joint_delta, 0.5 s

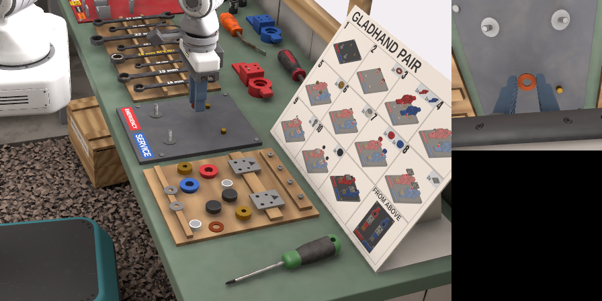R joints 37 24 119 -1 37 -44, 418 -276 64, -1 -1 -100, -13 99 -1, 25. Torso joints 500. Base. Camera 193 -1447 775, 20 80 -57, 98 -20 5

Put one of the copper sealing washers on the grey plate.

R416522516509458576496 B500500500
